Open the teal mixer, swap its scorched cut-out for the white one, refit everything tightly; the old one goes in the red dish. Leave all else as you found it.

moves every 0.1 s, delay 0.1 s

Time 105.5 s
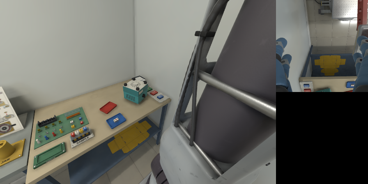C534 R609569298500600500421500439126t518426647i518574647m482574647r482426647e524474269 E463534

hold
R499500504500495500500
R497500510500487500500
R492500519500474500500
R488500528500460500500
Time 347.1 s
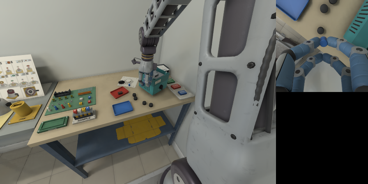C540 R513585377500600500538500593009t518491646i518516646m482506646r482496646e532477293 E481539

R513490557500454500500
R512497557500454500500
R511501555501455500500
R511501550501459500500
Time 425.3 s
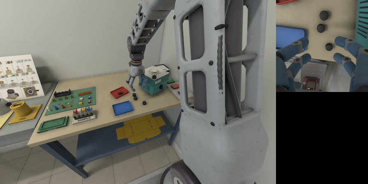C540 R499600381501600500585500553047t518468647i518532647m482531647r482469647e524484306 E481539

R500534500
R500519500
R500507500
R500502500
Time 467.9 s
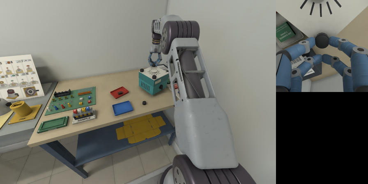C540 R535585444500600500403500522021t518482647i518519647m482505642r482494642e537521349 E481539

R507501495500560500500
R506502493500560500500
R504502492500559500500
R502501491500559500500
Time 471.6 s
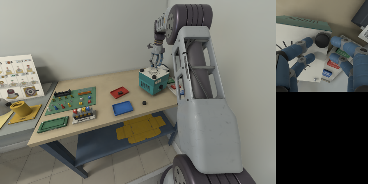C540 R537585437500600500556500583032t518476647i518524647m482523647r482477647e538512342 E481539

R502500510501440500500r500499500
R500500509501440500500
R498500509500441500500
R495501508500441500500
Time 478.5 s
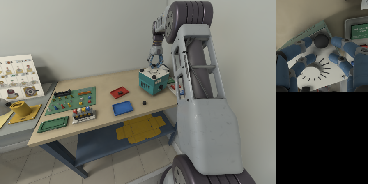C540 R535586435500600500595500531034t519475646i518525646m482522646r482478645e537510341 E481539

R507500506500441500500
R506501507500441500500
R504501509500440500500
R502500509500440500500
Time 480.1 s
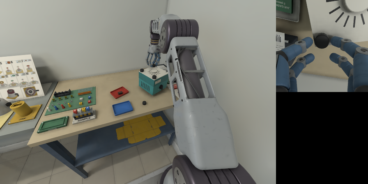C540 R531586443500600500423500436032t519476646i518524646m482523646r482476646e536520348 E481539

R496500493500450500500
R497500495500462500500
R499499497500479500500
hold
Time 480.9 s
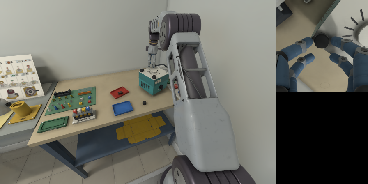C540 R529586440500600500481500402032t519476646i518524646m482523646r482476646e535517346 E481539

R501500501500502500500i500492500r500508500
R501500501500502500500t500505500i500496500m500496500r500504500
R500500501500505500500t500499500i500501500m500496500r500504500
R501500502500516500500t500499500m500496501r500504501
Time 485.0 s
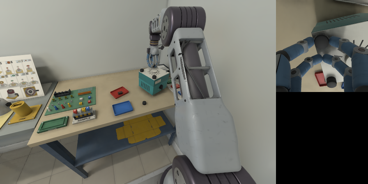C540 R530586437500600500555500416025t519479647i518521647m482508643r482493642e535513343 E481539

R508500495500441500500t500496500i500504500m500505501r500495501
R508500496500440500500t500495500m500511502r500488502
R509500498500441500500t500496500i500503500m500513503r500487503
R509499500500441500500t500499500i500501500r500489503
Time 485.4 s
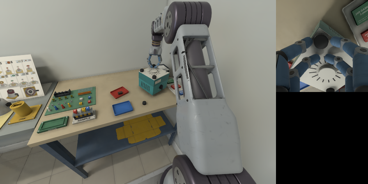C540 R533586435500600500599500487033t519475647i518524647m482515644r482486644e536510341 E481539

R509499503500440500500t500502500m500506502
R508500504500440500500m500504501r500496501
R507501506500441500500
R506500507500441500500
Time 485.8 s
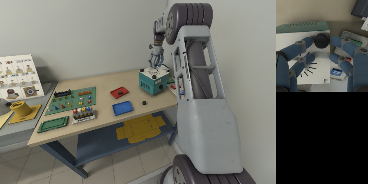C540 R537586436500600500573500569033t519476647i518524647m482523646r482477646e538511341 E481539

R504500509500440500500
R502500509501440500500
R499501509500441500500
R497500509500441500500
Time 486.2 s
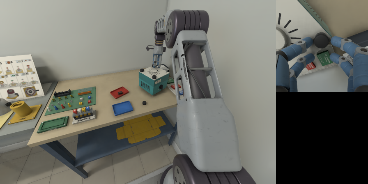C540 R538586440500600500493500600032t519476647i518524647m482524646r482477646e539515344 E481539

R496500509500440500500
R495499507500440500500
R493500506500441500500
R491501504500441500500
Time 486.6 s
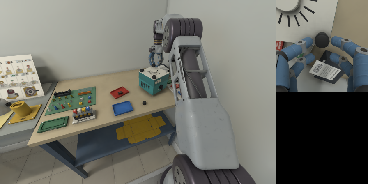C540 R536586443500600500419500558032t519476647i518524647m482524646r482477646e538520348 E481539

R491500502501440500500
R491500501501442500500
R493500499500451500500
R494500498500462500500
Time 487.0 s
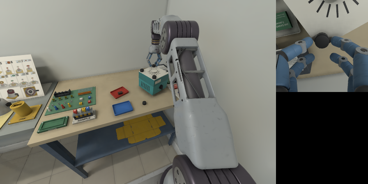C540 R532586444500600500403500477032t519476647i518524647m482524646r482477646e536521349 E481539

R497499499500478500500
hold
R500501500
hold
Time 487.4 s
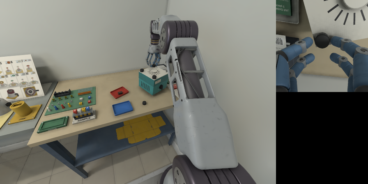C540 R531586443500600500413500451032t519476647i518524647m482524646r482477646e536521349 E481539

Rt500502500i500498500m500499500r500501500
R500500500500501500500t500505500i500494500m500495500r500504500
R500500500500502500500
R500500500500503500500t500505500i500494500m500495500r500504500
R501500500500505500500t499500500i500500499m500495500r500504500
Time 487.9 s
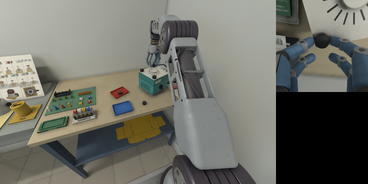C540 R531586444500600500412500453025t519480647i518521647m482520646r482479646e536521349 E481539

R502500500500516500500i500500499m500495500r500504500
R504500501500529500500t500502499i500497499m500499500r500501500
R506500501500541500500t501509498i500487497m500492497r500508497
R508500500500549500500t501516495i500479493m500484493r500517493
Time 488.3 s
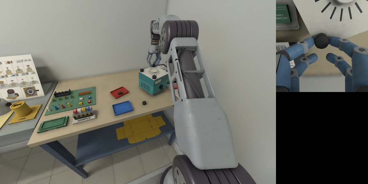C540 R532586444500600500403500475026t518479647i518521647m482515646r482483646e536521349 E481539

R508500498500552500500t500519493i500473489m500479490r500521490
R508500497500552500500t500518492
R507500496500553500500t500520492i500473488m500487494r500512494
R507500494500553500500m500488494
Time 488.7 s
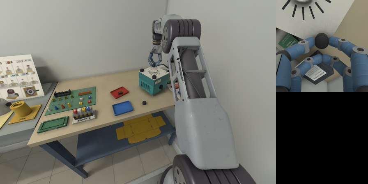C540 R536586443500600500412500547021t518481647i518519647m482505642r482494642e538520348 E481539

R505500493500553500500
R504500492500552500500
R502500492500552500500
R501500492500553500500
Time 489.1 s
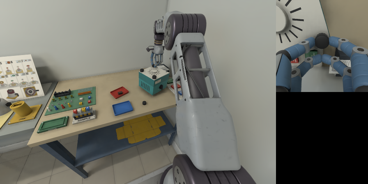C540 R538586441500600500471500596021t518482647i518519647m482505642r482494642e539516345 E481539

R499500492500553501500
R497500492500553501500
R496500492499553500500
R495500493499551500500
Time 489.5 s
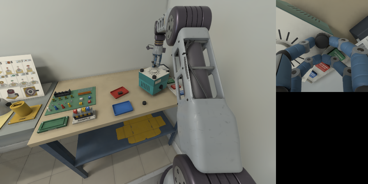C540 R537586437500600501547500588021t518482647i518519647m482505642r482494642e539512342 E481539

R495501495500543500500
R496500497500535500500
R496500497500531500500
R496500498500530500500
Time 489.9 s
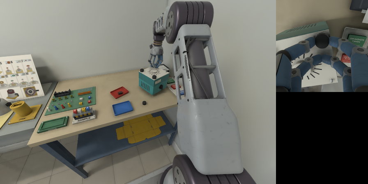C540 R535586435500600500591500542021t518482647i518519647m482505642r482494642e538510341 E481539

R496500498499530500500
R496500499499529500500
R497500499500522500500
R500500500500498500500
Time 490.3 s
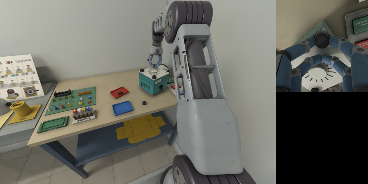C540 R534586435500600500600500499021t518482647i518519647m482505642r482494642e537510340 E481539

hold
hold
hold
R500500500
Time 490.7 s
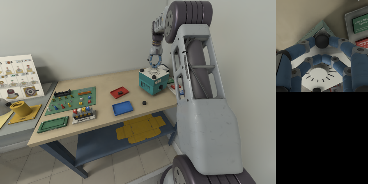C540 R534586435500600500600500501021t518482647i518519647m482505642r482494642e537510341 E481539

hold
R499500500500505500500
R498500500500511500500
R498500500500510500500
hold
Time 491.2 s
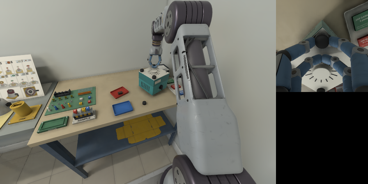C540 R533586435500600500600500491021t518482647i518519647m482505642r482494642e537510340 E481539

hold
Rt501515494i501476490m500490495r500510496
Rt500507498i500489497m500496498r500504498
Rt500499500i500500501m500501500r500500499
Ri500501500r500499500
hold
Rt500499500i500500499m500501500r500499500
Rt500498500i500501499m500502500r500498500
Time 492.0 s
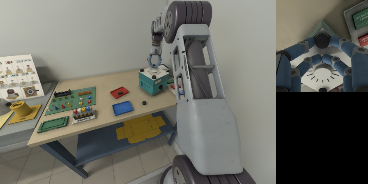C540 R533586435500600500599500489026t517480647i518522647m482507643r482492642e536510340 E481539

Rt500494499i500505499m500508501r500492501
Rt501492499i500509499m500516503r500485503
Rt501494500i500507500m500517503r500485503
Ri500503500r500488502
R500499500i500499500m500507501r500493501
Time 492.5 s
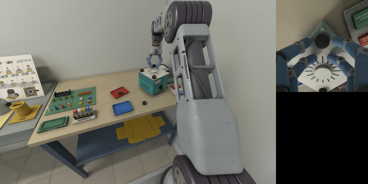C540 R533586435500600500599500489040t518472646i518529646m482520645r482479645e537510341 E481539

R500491500t500497500i500502500m500507501r500493501
R500483500m500506501
R500483500500498500500r500496501
R500488499500493500500
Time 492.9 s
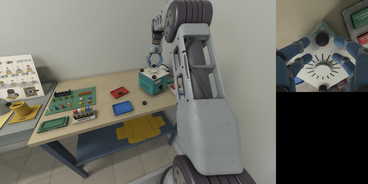C540 R533582435500600500599500489044t518470647i518530646m482529646r482471646e537509340 E481539

R498494493500478500500
R496498483500462500500
R491500467500452500500
R487500453500448500500
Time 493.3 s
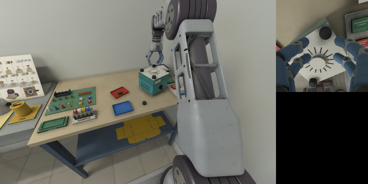C540 R532579431500600500598500521046t518469647i518531646m482531647r482469647e536506337 E481539

R485499445500446500500
R486500443499446500500
R485500442499446500500
R485501443499446500500
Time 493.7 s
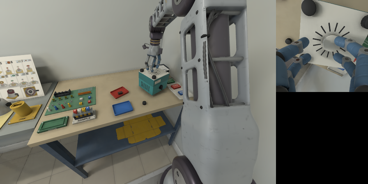C540 R526579409500600501554499584046t518469647i518531646m482531647r482469647e534490318 E481539

R485500443500448500500
R485500444500454500500
R487501451499469500500
R490506463499484500500
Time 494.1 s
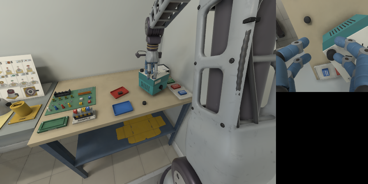C540 R519579385500600501482499598046t518469647i518531646m482531647r482469647e533479298 E481539

R494520478
R498535490
R499549498499500500500
R500555500
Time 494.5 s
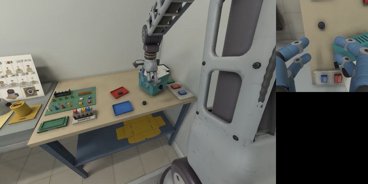C540 R516587374500600501468499595046t518469647i518531646m482531647r482469647e533477293 E481539

R500555500
R500549500
R500536500
R500521500
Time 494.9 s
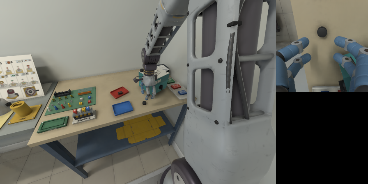C540 R516610374500600500468500595046t518469647i518531646m482531647r482469647e530483305 E481539

R500508500
hold
hold
R500500500
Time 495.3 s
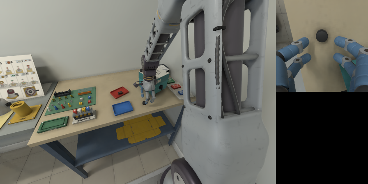C540 R516616374500600500468500595046t518469647i518531646m482531647r482469647e529485309 E481539

R500501500t500502500i500499500m500498500r500502500
R500506500t500505500i500495500m500495500r500505500
R501512500t500505500r500505500
R501515500t500501500i500499500m500499500r500501500
R500515500t500505498i500493498m500493498r500508498
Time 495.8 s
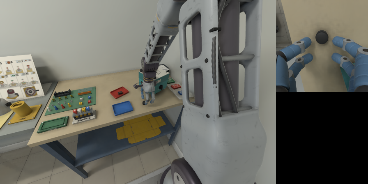C540 R516619374500600500468500595038t518473647i518527646m482527647r482473647e529486311 E481539

R500511500t500501500i500499500m500499500r500501500
R500507501t500504499i500495499m500495499r500506499
R500503500t500499501i500501501m500501501r500498501
R500501500
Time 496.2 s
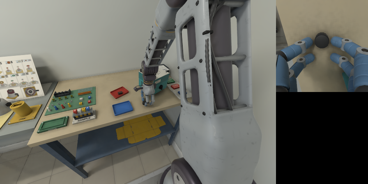C540 R516624374500600500468500595031t518476646i518524646m482524646r482477646e528488314 E481539

Rm500502501
hold
Rt500502500i500499500m500498500r500502500
Rt500505500i500495500m500495500r500506500
R500500500500501501500t500508500i500492500m500495500r500509500
Rt500505500i500495500m500495500r500505500
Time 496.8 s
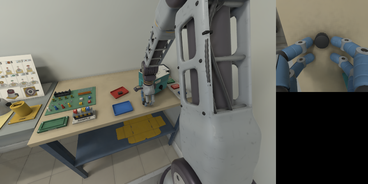C540 R516624374500600500468500595030t518477647i518524646m482523647r482477647e528488314 E481539

R500500500500500500500t501500500i500501500m500495500r500506500
Rt500499500i500501500m500495500
Rt500506498i500493498m500495498r500506498
Rt500513496i500482494m500487494r500514494
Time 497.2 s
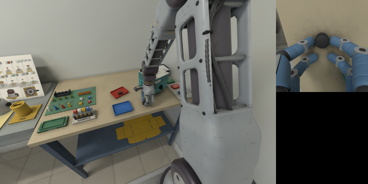C540 R516624374500600500468500595027t519479647i518522647m482517647r482484647e529488314 E481539

Rt500519493i500474490m500480490r500521490
Rt500518493i500474489m500482492r500518491
Rt500519492i500473488
R500499500i500473489
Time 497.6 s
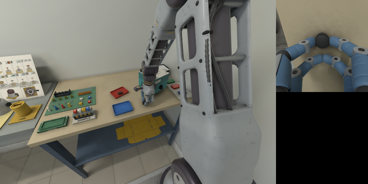C540 R516624374500600500468500595021t519482647i518520646m482507642r482496642e529488314 E481539

R500491500
R500480500500499500500
R500464500500498500500
R500451500500494500500
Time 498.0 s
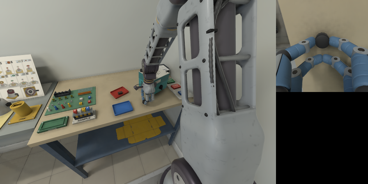C540 R516619374500600500468500595021t519482647i518520647m482506642r482495642e529486311 E481539

R500444500500479500500
R501443501500463500500
R503443505500453500500
R507445511500449500500
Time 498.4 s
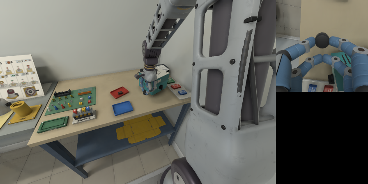C540 R517597374499600501441499581021t519482647i518520647m482506642r482495642e532479297 E481539

R516457524499448499500
R525470537500447499500
R530486546500446500500
R533495547500446500500
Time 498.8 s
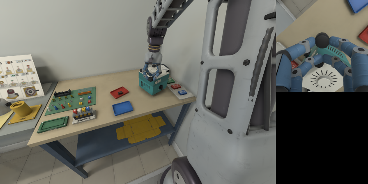C540 R523577384500600500401500517021t519482647i518520647m482506642r482495642e535478296 E481539

R533501549500447500500
R532500548500447500500
R530501545500447499500
R527500539501449499500
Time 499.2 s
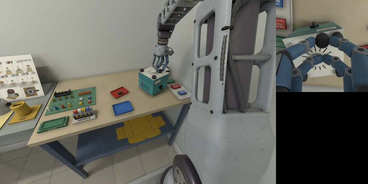C540 R537576404499600499419499442021t519482647i518520647m482506642r482495642e539487313 E481539

R519500527501460500500
R510500516501473500500
R504500507501486500500
hold
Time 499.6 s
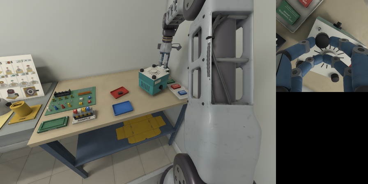C540 R546576417500600499465499406021t519482647i518520647m482506642r482495642e542494324 E481539

hold
hold
R504508498
R507515497
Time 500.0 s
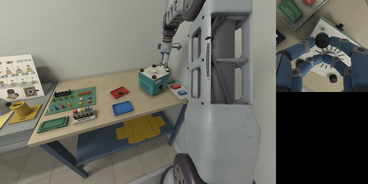C540 R546576417500600500469500405021t519482647i518520647m482506642r482495642e542494324 E481539

R506516497
R503513499
R501510499
R500507500
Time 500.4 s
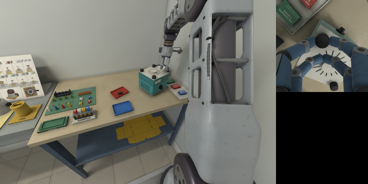C540 R549582416500600500469500405021t519482647i518520647m482506642r482495642e543494325 E481539

R500505500
R500505500
R500504500
R500503500
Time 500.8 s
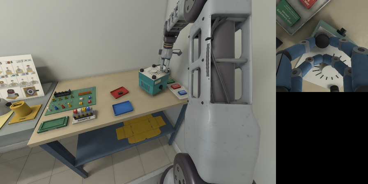C540 R549585416500600500469500405021t519482647i518520647m482506642r482495642e543495325 E481539

hold
hold
R501501502500514500500
R502501504500530500500
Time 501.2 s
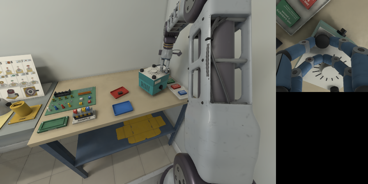C540 R549585416500600500467500406021t519482647i518520647m482506642r482495642e543495325 E481539

R504502506500545500500
R506501506500555500500
R508501505500559500500
R509501503500560500500
